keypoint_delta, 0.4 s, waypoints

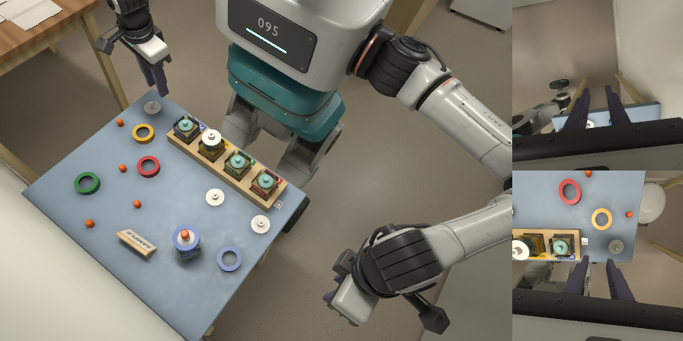R -196 654 576, 4 100 4, -72 1 69, 36. L 204 620 81, 0 100 0, -60 0 -80, 32. Base. Camera 800, 8 88 46, 100 -9 0

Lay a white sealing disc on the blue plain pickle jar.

R457558534505500508496500498 L500500500500500500500500500 B500500500
